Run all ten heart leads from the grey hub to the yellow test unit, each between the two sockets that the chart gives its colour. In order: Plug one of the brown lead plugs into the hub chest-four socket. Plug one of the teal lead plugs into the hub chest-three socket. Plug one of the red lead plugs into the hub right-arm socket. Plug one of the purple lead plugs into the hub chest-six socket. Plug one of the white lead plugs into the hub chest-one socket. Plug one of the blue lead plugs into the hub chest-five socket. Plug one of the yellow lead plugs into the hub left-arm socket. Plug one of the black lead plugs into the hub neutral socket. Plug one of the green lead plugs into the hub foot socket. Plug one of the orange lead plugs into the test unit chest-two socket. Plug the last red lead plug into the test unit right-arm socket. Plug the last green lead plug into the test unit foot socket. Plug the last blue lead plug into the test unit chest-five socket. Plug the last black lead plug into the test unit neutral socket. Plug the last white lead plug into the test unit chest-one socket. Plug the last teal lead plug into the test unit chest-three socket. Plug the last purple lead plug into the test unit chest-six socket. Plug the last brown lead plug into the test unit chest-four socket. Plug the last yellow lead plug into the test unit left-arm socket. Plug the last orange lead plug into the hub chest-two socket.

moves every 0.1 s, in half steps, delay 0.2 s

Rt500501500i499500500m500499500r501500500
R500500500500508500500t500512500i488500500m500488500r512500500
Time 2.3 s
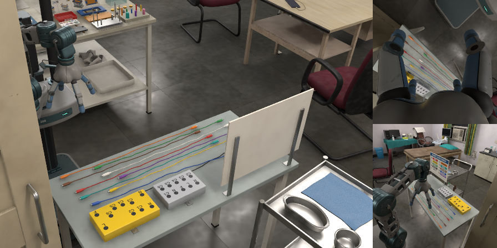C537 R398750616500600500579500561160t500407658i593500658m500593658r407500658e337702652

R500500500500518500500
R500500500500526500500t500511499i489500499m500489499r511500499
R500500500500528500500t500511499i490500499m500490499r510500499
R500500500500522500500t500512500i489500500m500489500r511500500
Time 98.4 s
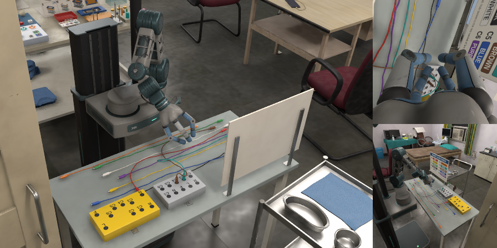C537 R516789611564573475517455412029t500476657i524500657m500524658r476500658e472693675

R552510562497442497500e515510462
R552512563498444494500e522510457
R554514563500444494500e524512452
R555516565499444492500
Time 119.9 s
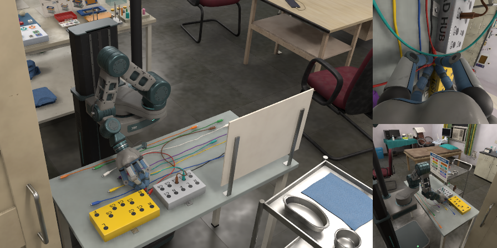C537 R472816565554565446483446418012t500481657i513500656m500513656r482500658e440710622

R505428485505540502500e597444574
R505430479503544503500e599452580
R506438472501546502500e590466577
R506446459496546501500e574478564
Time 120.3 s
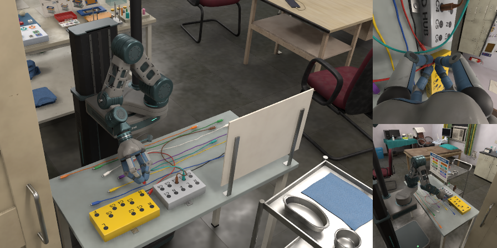C537 R472803563541567439467448421012t500481657i513500656m500513656r482500658e456700633

R505462453494546500500e557488542
R503512469493542498500e531506503
R500560494493536498500e511524468
R498576511496522500500e498528456
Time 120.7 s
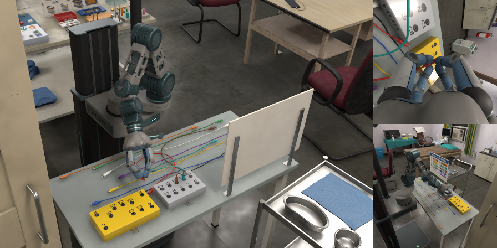C537 R472793555519567428444447436012t500481657i513500656m500513656r482500658e471695645

R498564518e489528459
R497544514
R498526507
R501512502
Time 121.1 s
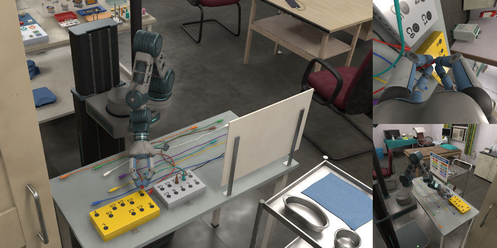C537 R472804556507564423434446448012t500481657i513500656m500513656r482500658e471700639

hold
hold
hold
hold
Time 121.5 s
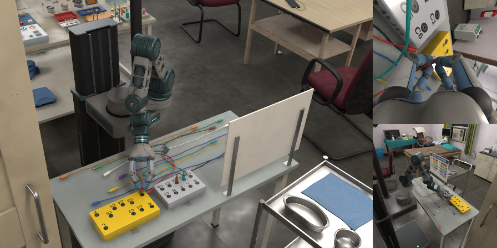C537 R472808556507564423434446448012t500481657i513500656m500513656r482500658e470701636

Rt500502499i502500500m500502500r503500498
Rt500498500i507500501m500507501r499500499
Rt500496500i510500502m500510502r496500500
Rr496500500
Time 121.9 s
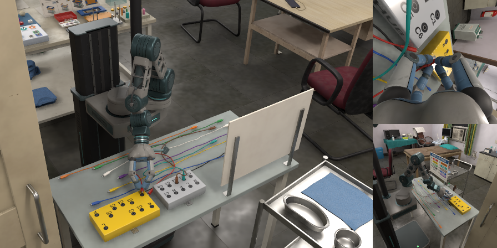C537 R472808556507564424434446448013t500481657i513500656m500513656r481500658e470701636

Rt500497500
R500502500t500499500
R500508500
R500514500t500505500i494500500m500494500r506500500
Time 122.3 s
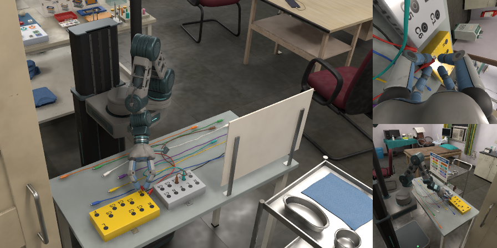C537 R472808556507564424434446448026t500477657i522500658m500522658r477500658e470701636

R499516503
R498512507t500505500i494500500m500494500r503500500
Rt500499500i494500500m500494500r499500500
Ri499500499m500494499
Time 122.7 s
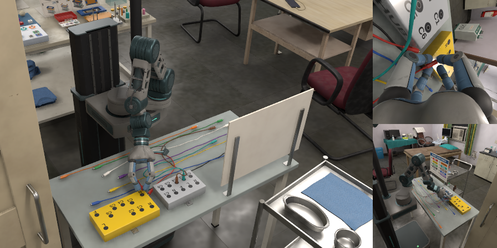C537 R472810557507564424434446448019t500480658i518500658m500518658r481500658e470703634

Rm500494500
R499500503m500494500
R500500504i501500500m500495500
R500498506m500494499
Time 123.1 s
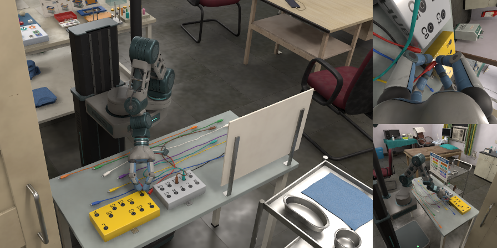C537 R472811557507564424434446448014t500479658i516500657m500512658r479500658e469703634

R500490506m500494499
R499482509t500504498i495500498m500494497r507500497e506488528
R499468509t500509496i489500495m500490493r513500494e510486543
R498460507t500512495i485500492m500485490r517500492e514478546
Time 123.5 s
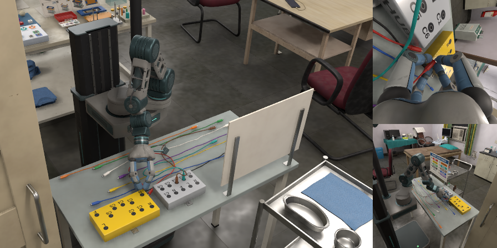C537 R472810559507564424434446448010t500478658i517500657m500507658r479500658e469702635

R499472503m500486491e509486529
Rr511500494
hold
R500500500
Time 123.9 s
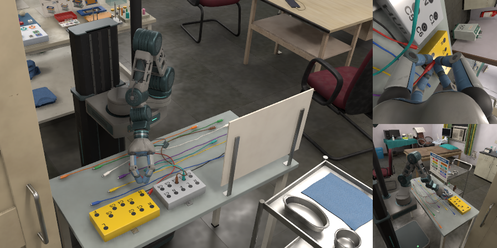C537 R472804560507564424434446448007t500480657i514500656m500506657r486500656e471699643

hold
hold
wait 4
R501488480
R503478458
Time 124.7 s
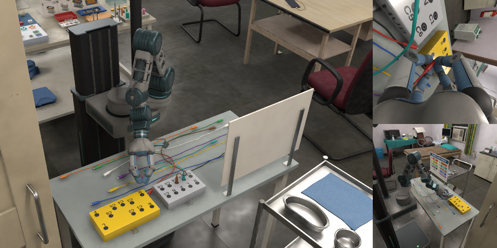C537 R472804560507564424434446448007t500480657i514500656m500506657r486500655e471699643

R505480429
R506490416
R504506449
R501518497
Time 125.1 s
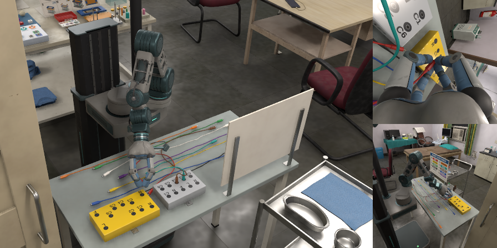C537 R472800549507564424434446448007t500480657i514500656m500506657r486500655e473699640

R497524531
R495528538
R497526531
R498520522t500508497i491500495m500490494r508500496
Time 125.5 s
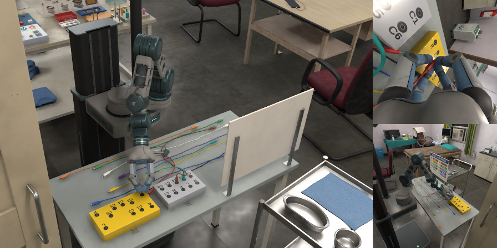C537 R472804549507564424434446448007t500480657i514500656m500506657r486500655e472701636

R498512511t500503499i497500499m500496498r503500499
Rt500499500i501500500m500501500r499500500
Rt500497500i503500500m500503500r497500500
Rt500495500i505500500m500505500r495500500
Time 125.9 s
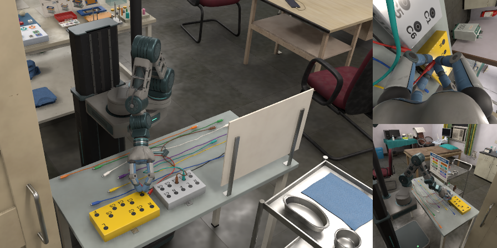C537 R472808553507564424434446448008t500480658i515500657m500507657r485500656e471702635

Rt500494499i507500500m500518499r492500500
Rt500494500i506500501m500516500r493500501
Rt500494500m500511500
Rt500494502i502500501r499500501
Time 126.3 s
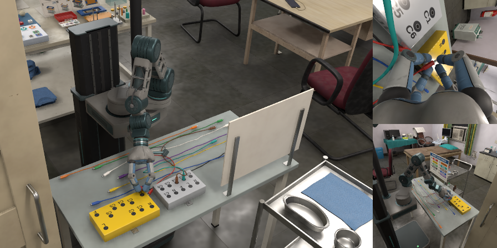C537 R472807553507564424434446448022t500476656i520500657m500517657r479500656e471702635

R503500501
R501500502i501500500
R503500507t500495502i501500500
R501502515
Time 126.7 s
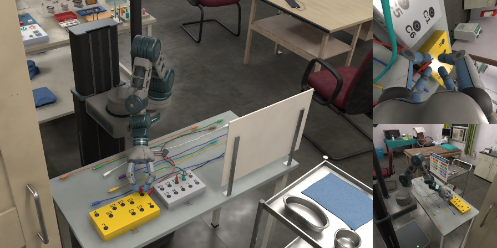C537 R472807553507564423434446448032t500473657i523500658m500524657r476500657e471702635

R502502521
R500500517t500504500
R500500511t500506499
R500500504t500506499
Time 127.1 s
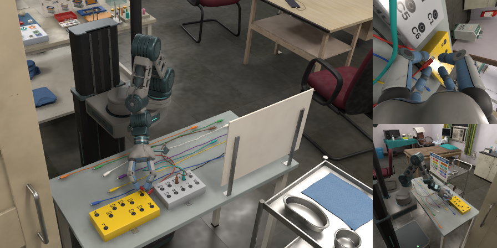C537 R472807556507564424434446448036t500469658i524500658m500524657r476500657e471702637

hold
hold
hold
hold
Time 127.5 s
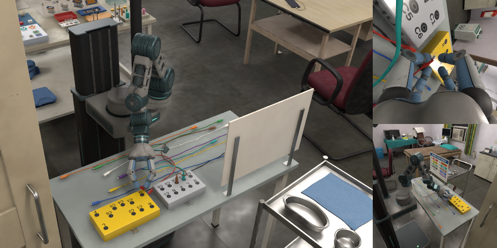C537 R472807557507564424434446448029t500476657i524500658m500524657r476500657e471701638

hold
hold
hold
hold
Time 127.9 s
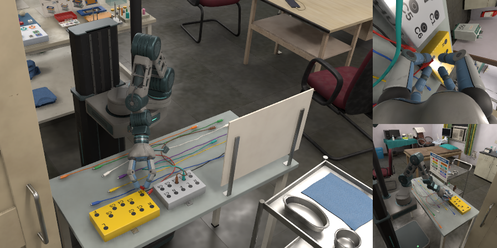C537 R472807557507564424434446448029t500476657i524500658m500524657r476500657e471701638

R498500501500488500500t500499500i501500500r499500500
R497502503500474500500
R494502502500468500500
R496502501500468500500
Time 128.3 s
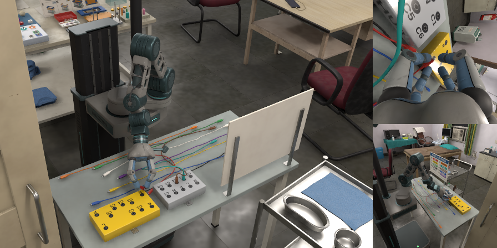C537 R472807557511564424437446445030t500475657i524500658m500524657r476500657e470702638

R500502500500478500500
hold
hold
Rt500505500i495500500m500496500r505500500
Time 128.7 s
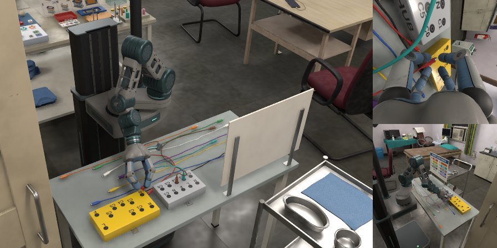C537 R472808557525564428448446434030t500475657i525500658m500524657r475500657e462705637

R498500501
Rt500505500i495500500
R500502500t500505500i495500500m500496500r505500500
Ri496500500m500496500
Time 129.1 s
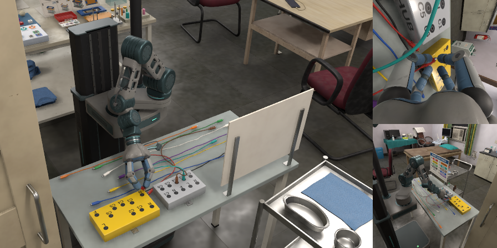C537 R472808557525564428448446434023t500479657i521500658m500521657r479500657e461705637

Rt500499500r504500500
Rt500503499i495500498m500497499r505500498
Rt500504498i495500497m500497498r506500497
Ri496500498
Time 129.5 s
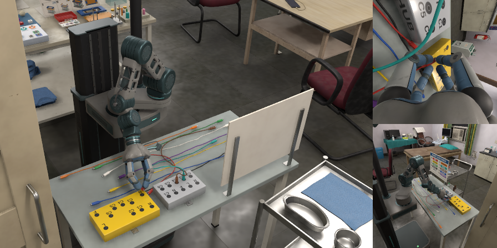C537 R472808557525564428448446434017t500481658i517500658m500517657r481500658e461705637

hold
Rm500499500
R500502500
hold
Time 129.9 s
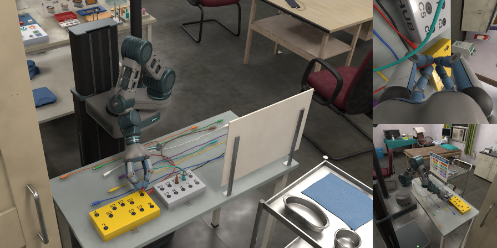C537 R472808557525564428448446434013t500483657i512500655m500515655r482500657e461705636

R500502500
hold
R500502500
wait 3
R499500498
R501496497
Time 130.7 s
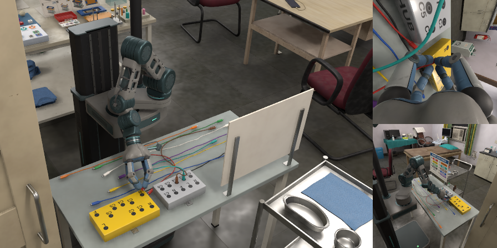C537 R472808557525564427448446434013t500483657i512500655m500514656r482500657e461705636

R500496496
R500498496
hold
R499502498
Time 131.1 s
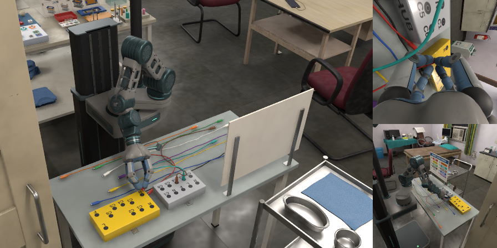C537 R472808557525564428448446434013t500483657i512500655m500514656r482500657e462705636

hold
R500500500
hold
hold
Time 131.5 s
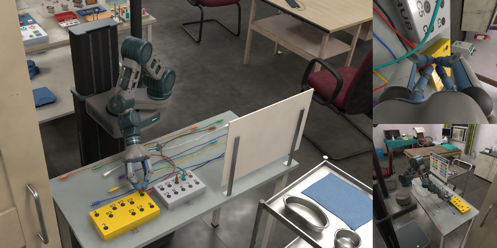C537 R472808556525564428448446434013t500483657i512500655m500514656r482500657e461705636

R501500497t500505498i497500498m500497498r508500496
R502500495
Rt500503499i501500500m500500499r505500498
R501500497t500498500i507500502m500506502r499500499
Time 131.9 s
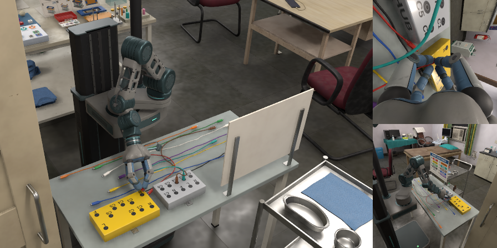C537 R472808556525564428448446434011t500483657i511500655m500514655r482500657e462705636

Rt500495500i511500503m500509503r495500500
Rt500494500i510500502r495500500
Rt500495501r495500501
R498502501t500498501i503500501
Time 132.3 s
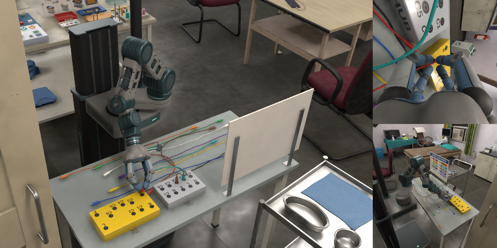C537 R472808556525564428448446434020t500480657i518500657m500519656r480500657e462705636

R498508505
R495514510t500506499i496500500m500496500r502500501
R496518512t500506499i495500500r502500501
R498518511t500501500i495500500m500495500r500500502
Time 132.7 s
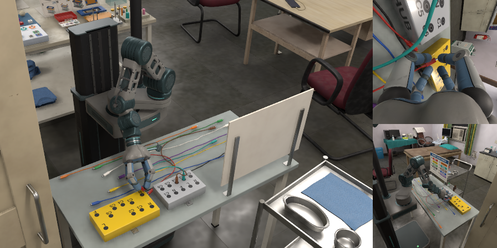C537 R472808556524564427448445434026t500477658i523500658m500522657r481500656e461705636

R502516510i495500500m500495500r500500502
Ri495500500m500495500r499500503
Ri500500499m500495500r497500501
R500500500m500495500
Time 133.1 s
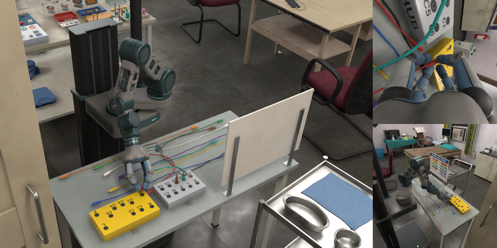C537 R471811558525564427448445434019t500478658i517500658m500516657r484500657e460706635

R499500503m500495500
R498496505t500502500i499500500m500499500r501500500
R497490508t500505497i493500497m500495496r507500497
R497482508t500507497i490500496m500493495r509500496
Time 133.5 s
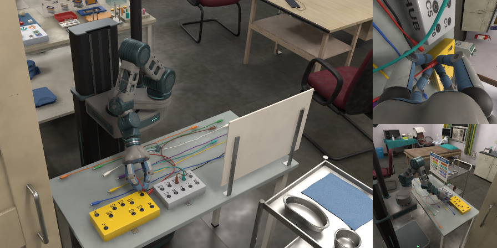C537 R471811558525564428448446434014t500479658i518500657m500511658r482500657e460707635

R497468508t500507497i490500496m500492495r510500496
R498460507i492500497m500492496r509500496
R499472503t500506497i492500496m500491495r509500495
Rt500507497i491500496m500490495r510500495
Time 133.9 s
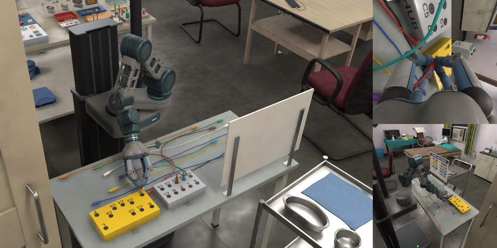C537 R471806560525564427448446434008t500482657i512500655m500509656r486500656e461704639

Rt500508496i490500494m500489493r511500494
Ri489500494m500488493r512500494
hold
R504484505504500500500t500510495i486500492m500486491r514500492
R509456512513500501500t500511495i485500492m500484491r515500492
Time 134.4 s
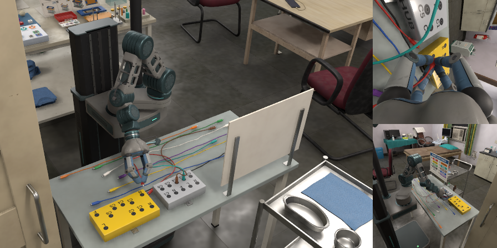C537 R471804560525564428448446434007t500482656i512500655m500509655r487500656e462702641

R526430524527498503500t500511494i484500491m500483490r516500491
R547420540540498504500t500512494i483500490m500482489r517500490
R567426547549498505500t500513493i482500489m500481488r518500489
R584442547552500506500i482500489m500481488r519500489
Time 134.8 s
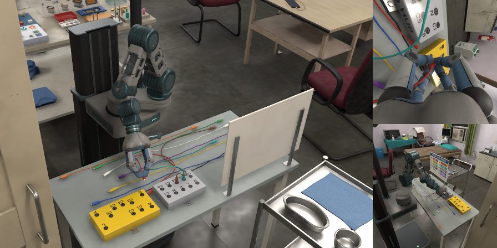C537 R473796563525571434449452429007t500482656i512500655m500508656r487500655e469696649

R597464535551500510500t500514493i481500488m500480487r520500488
R608482525551502515500t500515492i480500487m500479486r522500487
R616504511548504520500i479500486m500478485r523500486
R620524499544504524500t500516491i478500485m500476483r523500485
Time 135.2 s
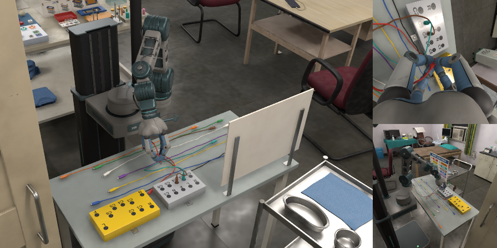C537 R489784573521590463451477416006t500483656i511500655m500508655r487500655e480692660

R616548485536502522500t500517491i477500485r524500484
R605568477527502520500t500518490i477500484m500475482r525500483
R578574474516502513500i476500483m500474481r526500482e561558419
R546566480t500519489i474500482m500473480r527500481
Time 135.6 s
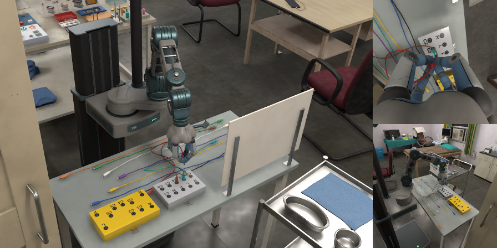C537 R513789574506600493451497413006t500483656i511500655m500508655r487500655e490697642

R522546490i473500481m500472479r528500481
R506522493t500520488i473500481m500471478r529500479
Rt500519490i476500483m500474481r527500482
Rt500514493i481500488m500479486r521500487
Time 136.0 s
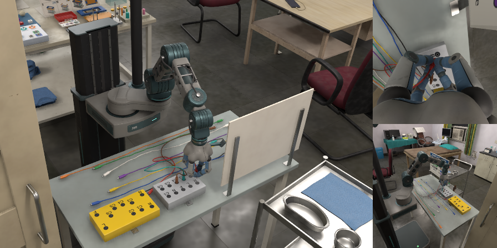C537 R524802570499600500450500413006t500483656i511500655m500507655r487500655e499706629

R500500500
Rt500515492
hold
R498502501t500516491i478500486m500477484r524500485
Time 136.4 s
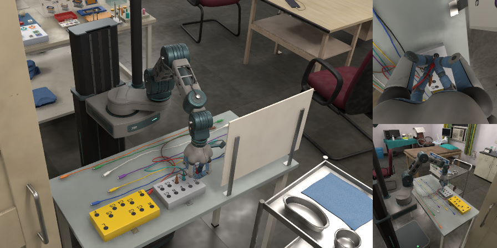C537 R525803569500600500450500413006t500482656i511500655m500508655r487500655e499706629

R499510498t500518490i477500484m500475482r525500483
R500520496i477500484r526500483
R500522496m500475481
R499518498
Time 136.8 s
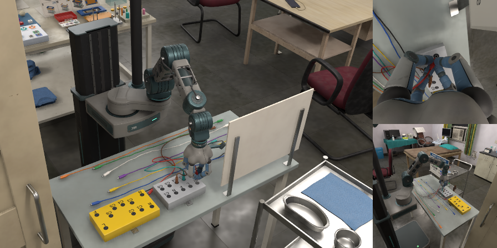C537 R525805569500600500450500413006t500483656i511500655m500508655r487500655e499707629

R503510497
R507508491t500520488i472500480m500471478r529500479
R508508486t500523486i469500476m500468474r532500475
R508510486t500525484i466500473m500466471r535500472
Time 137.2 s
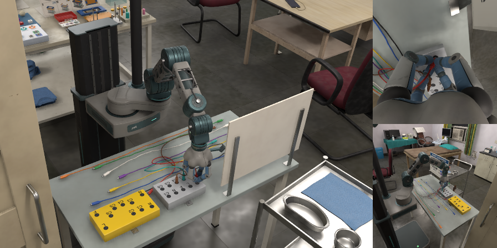C537 R525807569500600500450500413005t500483656i510500655m500507655r488500655e499708627

R506514489
R503520492r534500473
R502524495i466500472
R501528497
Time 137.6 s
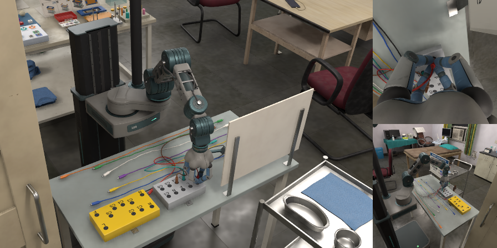C537 R526808567500600500450500413005t500483655i511500655m500507655r489500654e500709625

hold
R501520497500500500500
hold
hold
